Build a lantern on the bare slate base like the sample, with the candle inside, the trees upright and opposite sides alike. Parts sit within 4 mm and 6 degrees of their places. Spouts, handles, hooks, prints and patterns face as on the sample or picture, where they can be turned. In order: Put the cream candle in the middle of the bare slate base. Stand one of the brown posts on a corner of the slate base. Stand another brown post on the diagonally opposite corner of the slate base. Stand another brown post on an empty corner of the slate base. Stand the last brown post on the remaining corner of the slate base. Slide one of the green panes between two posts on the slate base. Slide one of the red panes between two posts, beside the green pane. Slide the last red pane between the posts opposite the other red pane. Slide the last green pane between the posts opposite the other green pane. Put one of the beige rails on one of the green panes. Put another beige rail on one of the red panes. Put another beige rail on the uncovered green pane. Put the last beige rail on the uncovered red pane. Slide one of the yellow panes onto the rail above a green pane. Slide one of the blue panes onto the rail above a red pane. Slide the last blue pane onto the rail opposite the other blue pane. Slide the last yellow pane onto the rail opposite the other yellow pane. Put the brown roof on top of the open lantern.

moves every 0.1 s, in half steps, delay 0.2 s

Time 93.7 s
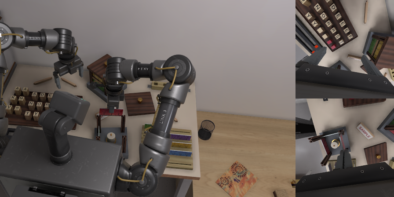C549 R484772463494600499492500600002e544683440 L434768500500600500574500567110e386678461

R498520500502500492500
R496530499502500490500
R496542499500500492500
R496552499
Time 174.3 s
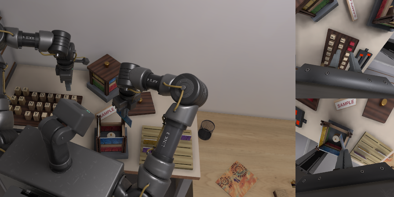C549 R498764453495600500571503571002e547676413 L434768491500600500508500400028e377684471

R478490514502462500500e469488501
R478490515502460500500
R478490515502460500500
R478494514502460502500
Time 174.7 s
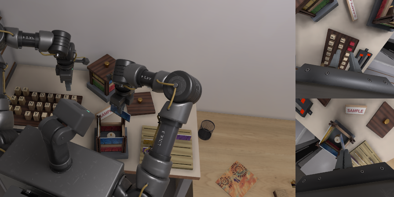C549 R493762457495600500548503588002e541674413 L434768491500600500508500400028e377684471

R480496514502462502500
R480500514502462500500
R480502514504464501500
R481508512504468501500
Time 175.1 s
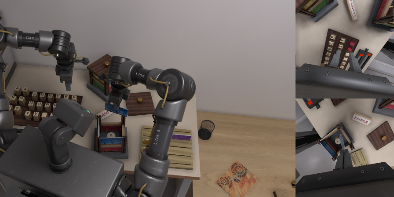C549 R489761460494600499522502598002e536674415 L434767491500600500508500400028e377684471

R488508509502474500500
R493506505
R498502502500494500500
hold
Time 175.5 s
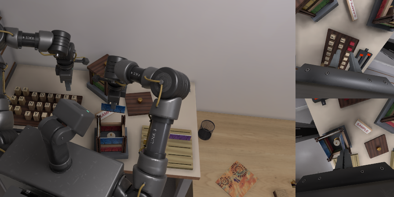C549 R486763462494600500504501600002e533674416 L434768491500600500508500400028e377684471

hold
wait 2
R495512503500492500500
R492524506500484500500
R490536506502484500500
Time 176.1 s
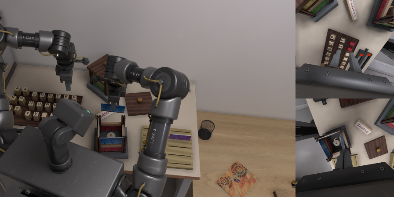C549 R486763462494600500502501600002e532674416 L434767491500600500508500400028e377684471

R493538505502488500500
R498526502
hold
R500500498
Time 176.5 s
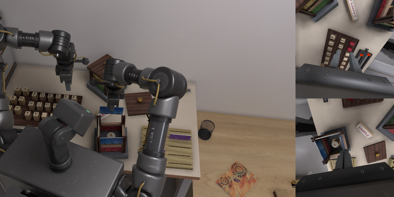C549 R484770463494600500492500600002e531678420 L434768491500600500508500400028e377684471

hold
hold
hold
R500506500
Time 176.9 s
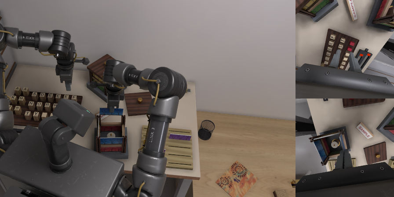C549 R484770463494600500492500600002e532678420 L434767491500600500508500400028e377684471

R500512500500500502500
R502516498
R504512499500500500500
R502514500499500496500
R498518500499500494500
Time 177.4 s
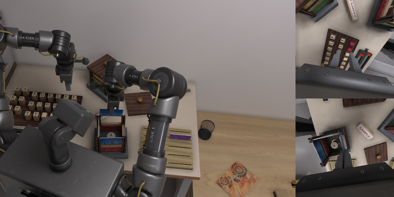C549 R485773463494600500492500600002e532679421 L434768491500600500508500400028e377684471

R496526499500500492500
R496534499502500492500
R498540500501498494500
R500542500
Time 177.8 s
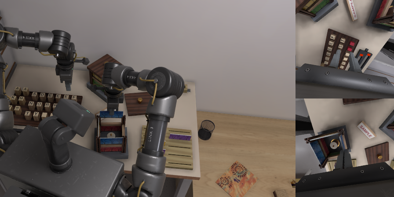C549 R484777463498600499492501600002e528682423 L434767491500600500508500400028e377684471

R500536500e493516513
R500526500
R500514498
hold
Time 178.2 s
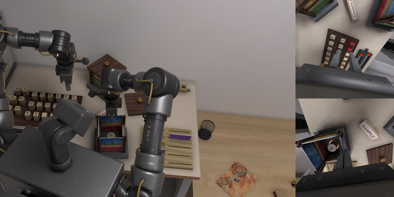C549 R484785463500600500491500600002e527685426 L434767491500600500508500400028e377684471

hold
R500502500
hold
R500502500500500500518
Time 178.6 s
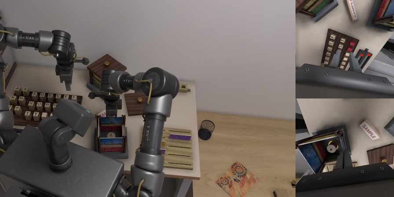C549 R484786463500600500491500600002e527685426 L434767491500600500508500400028e377684471

hold
hold
hold
hold
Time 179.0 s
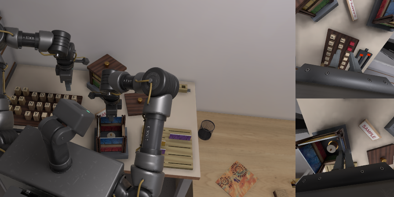C549 R484786463500600500491500600020e527686426 L434768491500600500508500400028e377684471

hold
R500488498
R504468499
R522450495500502500500
R548444486500504500500
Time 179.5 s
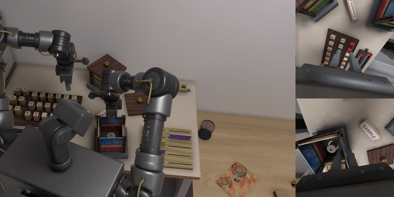C549 R484785463500600500491500600020e527684425 L434768491500600500508500400028e377684471

R577458479500506500500
R600484474500508500500
R613504472500508500500
R613510472498508500500
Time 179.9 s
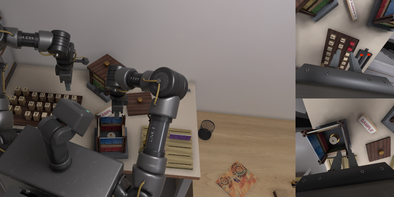C549 R495776460500600500494500600020e540678417 L434767491500600500508500400028e377684471

R609516472498508500500e577502460
R605526471500508500500e576512464
R596542475500508498500e583538476
R583558480500508498500e578558491
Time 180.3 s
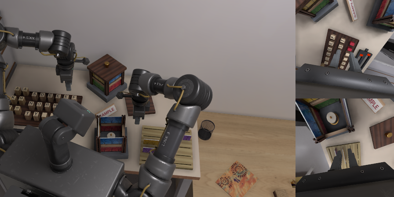C549 R519778454499600500500500600020e557679410 L434768491500600500508500400028e377684471

R561572485e565570505
R541580491e548570515
R520574494500502500500
R509560498
